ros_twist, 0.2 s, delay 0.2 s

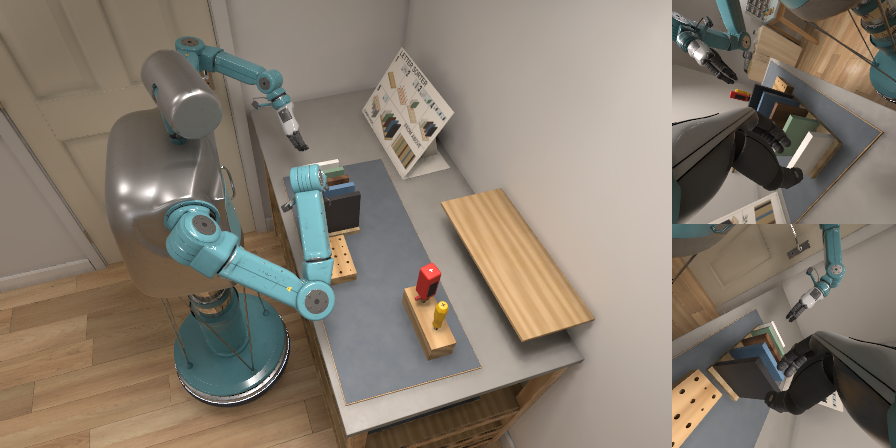R 401 -53 250, 42 0 -91, -1 100 0, 36, tips 15 22 124, 21 73 126, 4 72 125. L 401 278 165, 42 1 -91, -1 100 0, 36, tips 15 -22 124, 21 -72 125, 4 -72 126. Base. Camera 198 -923 1219, 16 61 -78, 97 -26 0

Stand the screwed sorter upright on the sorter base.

finished: true
